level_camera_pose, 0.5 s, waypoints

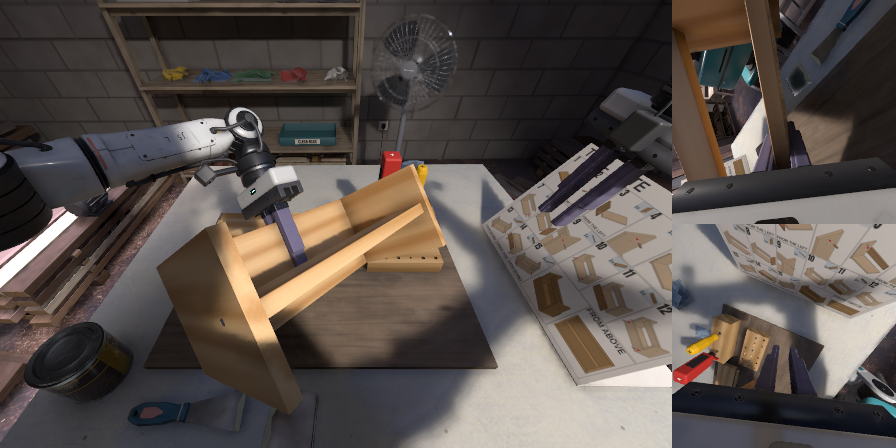R 356 266 314, -21 97 10, 21 14 -97, 18. L -64 359 268, 38 69 -62, -67 67 33, 15. Base. Head 0 43. Camera 528, 0 68 73, 100 0 0
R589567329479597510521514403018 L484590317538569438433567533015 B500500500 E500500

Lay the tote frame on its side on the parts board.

R599563321466594500500500400018 L500595324514590459456543579000 E501500
